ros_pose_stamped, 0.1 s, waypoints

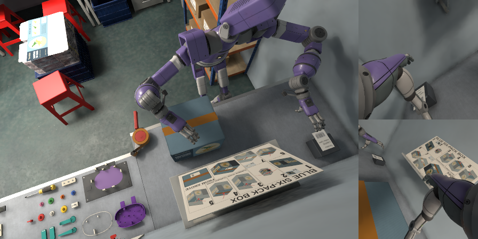R 475 -406 1202, 31 11 -94, 77 55 32, 96, tips 15 -36 106, 21 130 107, 4 131 108, -13 131 104. L 612 248 1012, 49 8 -87, -87 5 -48, 96, tips 15 37 106, 21 -130 107, 4 -130 108, -12 -131 105. Base. Camera 740 -450 2097, -34 5 -94, 35 93 -8
right_pose: {position: {x: 0.4749, y: -0.4057, z: 1.2016}, orientation: {x: 0.460, y: 0.872, z: 0.121, w: 0.114}}
right_gripper: {position: 0.0960}
right_thumb: {thumb_x: 0.0148, thumb_y: -0.0364, thumb_z: 0.1061}
right_index: {index_x: 0.0209, index_y: 0.1296, index_z: 0.1071}
right_middle: {middle_x: 0.0038, middle_y: 0.1305, middle_z: 0.1079}
right_ring: {ring_x: -0.0126, ring_y: 0.1309, ring_z: 0.1044}
left_pose: {position: {x: 0.6117, y: 0.2483, z: 1.0117}, orientation: {x: -0.673, y: 0.694, z: -0.145, w: 0.210}}
left_gripper: {position: 0.0960}
left_thumb: {thumb_x: 0.0149, thumb_y: 0.0366, thumb_z: 0.1063}
left_index: {index_x: 0.0214, index_y: -0.1299, index_z: 0.1070}
left_middle: {middle_x: 0.0040, middle_y: -0.1299, middle_z: 0.1083}
left_ring: {ring_x: -0.0123, ring_y: -0.1307, ring_z: 0.1046}
base: {forward: 0.0000, left: 0.0000, turn_left: 0.000}

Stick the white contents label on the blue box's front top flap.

right_pose: {position: {x: 0.4749, y: -0.4057, z: 1.2016}, orientation: {x: 0.458, y: 0.875, z: 0.116, w: 0.110}}
right_thumb: {thumb_x: 0.0146, thumb_y: -0.0357, thumb_z: 0.1066}
right_index: {index_x: 0.0208, index_y: 0.1296, index_z: 0.1070}
right_middle: {middle_x: 0.0039, middle_y: 0.1301, middle_z: 0.1085}
right_ring: {ring_x: -0.0125, ring_y: 0.1304, ring_z: 0.1044}
left_pose: {position: {x: 0.6105, y: 0.2594, z: 1.0067}, orientation: {x: -0.672, y: 0.696, z: -0.142, w: 0.210}}
left_thumb: {thumb_x: 0.0149, thumb_y: 0.0276, thumb_z: 0.1143}
left_index: {index_x: 0.0214, index_y: -0.1207, index_z: 0.1150}
left_middle: {middle_x: 0.0040, middle_y: -0.1214, middle_z: 0.1163}
left_ring: {ring_x: -0.0123, ring_y: -0.1216, ring_z: 0.1122}
base: {forward: 0.0006, left: 0.0000, turn_left: 0.001}
